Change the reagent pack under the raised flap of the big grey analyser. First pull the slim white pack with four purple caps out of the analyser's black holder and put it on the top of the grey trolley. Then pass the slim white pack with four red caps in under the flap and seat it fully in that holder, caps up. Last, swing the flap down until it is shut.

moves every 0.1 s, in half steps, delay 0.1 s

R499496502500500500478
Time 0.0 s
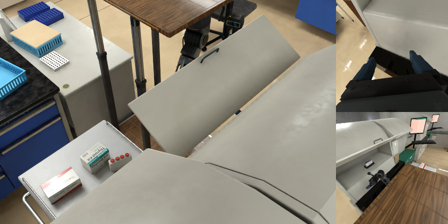C546 R595822567575566494485508401094e504851606

R500488494499508502500
R500474477498520506500
R501464464497530507500
R502460460497536507500
R502458460497536507500
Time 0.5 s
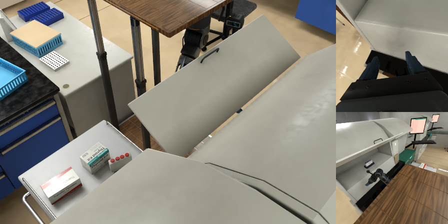C546 R595816560569569479466506406072e504845599

R504458461498536506500
R503460458498538506500
R505462459499538504500e510448461
R507464458499536504500e497440463
R507466458497536501500e502440467
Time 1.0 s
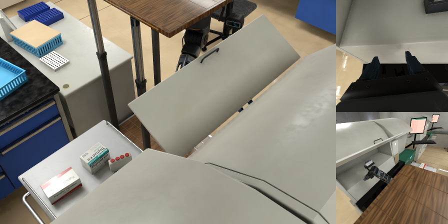C546 R597807548554572457437502423072e506830589

R507470458497538501500e508444469
R510476457497538501500e505442470
R511480455496536500500e504438472
R511482455496536500500e508438473
R512486456496538500500e512436475
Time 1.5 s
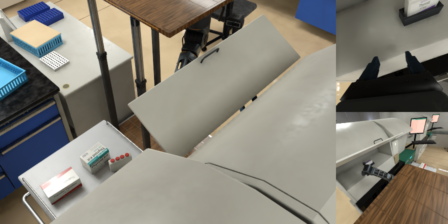C546 R599802537538571441416500446072e507818582

R513488454494538500500e515436476
R513490454492536499500e519440479
R513492454492536499500e522440481
R513492454492536499500e530440482
R511494453492536499500e536444484
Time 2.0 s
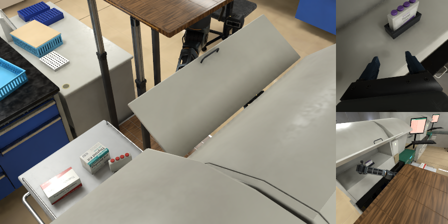C546 R603800522513567426402497481072e514798575

R512494456489534500500e540440485
R512492456487534500500e545442487
R511492455487534501500
R510492457487534501500e557448491
R512494457487534501500e560442495
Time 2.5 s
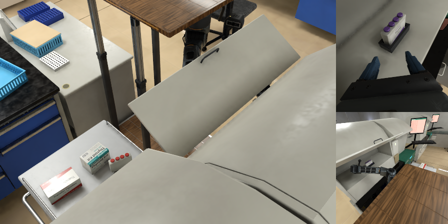C546 R605799510490559420401497510072e523787572

R509488459484534503500e567444498
R508490460483532504500e570458501
R508488462482532504500e573464504
R506490466482530504500e572464508
R506490472483526504500e567470510
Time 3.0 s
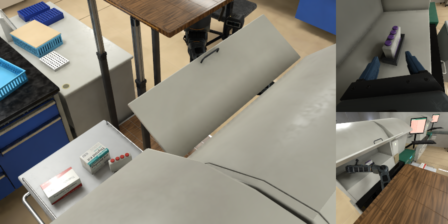C546 R608797498461544419410499543072e544772573

R503490482489518502500e546482509
hold
hold
hold
hold
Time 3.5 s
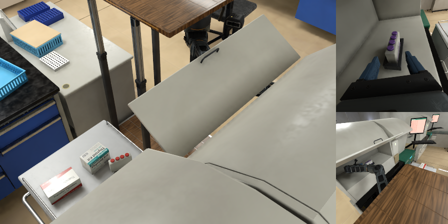C546 R608796495454539420413500550072e550769574

hold
R500494504
hold
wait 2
R479506477499512502500e518492504
R460514453499524502500e537486510
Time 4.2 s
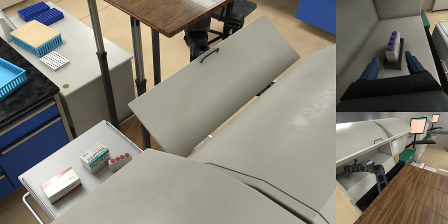C546 R608796495454539421414500550072e552768574

R452516439500528500500e551490513
R455516444500526500500e559498514
R461510455498522499500
R473506469498516499500
R485504484500508500500
